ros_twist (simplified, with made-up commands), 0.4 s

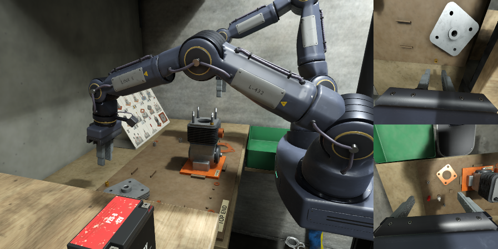R 410 -292 1051, 0 0 -100, 0 100 0, 110. L 696 172 908, 14 0 -99, -1 100 0, 28. Base. Camera 242 742 1242, 29 -91 -31, -95 -30 -1

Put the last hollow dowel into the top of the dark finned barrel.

right_twist: {linear: {x: 0.000, y: 0.000, z: 0.000}, angular: {x: 0.00, y: 0.00, z: 0.00}}
right_gripper: {position: 0.110}
left_twist: {linear: {x: 0.006, y: 0.002, z: -0.061}, angular: {x: 0.00, y: 0.00, z: -0.02}}
left_gripper: {position: 0.028}
cmd_vel: {linear: {x: 0.000, y: 0.000}, angular: {z: 0.000}}
